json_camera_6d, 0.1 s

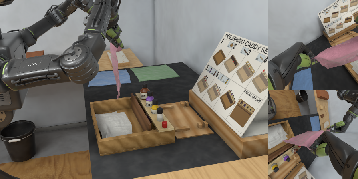R -59 -174 1118, 52 73 44, -53 -13 84, 0, tips 10 41 124, 20 46 124, 6 45 63, -10 43 56, -22 42 51. L -107 -255 1301, 21 94 28, -95 26 -15, 0, tips 15 -37 126, 16 -52 126, 6 -45 63, -10 -43 56, -22 -42 51. Base. Camera 591, -5 -92 -39
{"right": {"position": [-0.059, -0.174, 1.118], "rotation": [-0.669, 0.670, -0.321, -0.530, -0.127, 0.838], "gripper": 0.000, "thumb": [0.010, 0.041, 0.124], "index": [0.020, 0.046, 0.124], "middle": [0.006, 0.045, 0.063], "ring": [-0.010, 0.043, 0.056], "little": [-0.022, 0.042, 0.051]}, "left": {"position": [-0.107, -0.255, 1.301], "rotation": [0.213, 0.234, -0.949, -0.955, 0.256, -0.152], "gripper": 0.000, "thumb": [0.015, -0.037, 0.126], "index": [0.016, -0.052, 0.126], "middle": [0.006, -0.045, 0.063], "ring": [-0.010, -0.043, 0.056], "little": [-0.022, -0.042, 0.051]}, "base": [0.000, 0.000, 0.000]}

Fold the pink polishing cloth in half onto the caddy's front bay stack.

{"right": {"position": [-0.052, -0.164, 1.099], "rotation": [-0.669, 0.669, -0.323, -0.530, -0.126, 0.838], "gripper": 0.001, "thumb": [0.017, 0.053, 0.120], "index": [0.020, 0.037, 0.120], "middle": [0.006, 0.045, 0.063], "ring": [-0.010, 0.044, 0.055], "little": [-0.022, 0.042, 0.051]}, "left": {"position": [-0.102, -0.246, 1.281], "rotation": [0.213, 0.233, -0.949, -0.955, 0.256, -0.151], "gripper": 0.000, "thumb": [0.016, -0.054, 0.120], "index": [0.018, -0.039, 0.121], "middle": [0.006, -0.044, 0.063], "ring": [-0.010, -0.044, 0.055], "little": [-0.022, -0.042, 0.051]}, "base": [0.000, 0.000, 0.000]}
